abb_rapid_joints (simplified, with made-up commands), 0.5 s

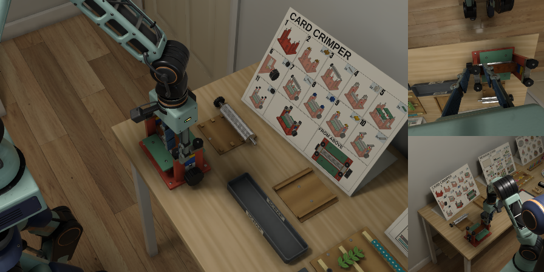R joints -19 27 -45 121 30 42 128, 416 -132 142, 2 1 -100, -12 99 0, 40. Torso joints 375. Base. Camera 63 -766 1104, 35 51 -78, 83 -56 1
MoveAbsJ [-18.9,27.5,-45.2,120.7,30.1,42.4,127.5], v10, fine, tool0;
g_MoveTo 39.7;
Set_torso [375.2];
Set_base [0.0,0.0,0.0];

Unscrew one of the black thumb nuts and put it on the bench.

MoveAbsJ [-19.3,27.8,-45.3,120.6,29.9,42.3,128.0], v10, fine, tool0;
g_MoveTo 0.0;
Set_base [0.1,-0.1,0.0];
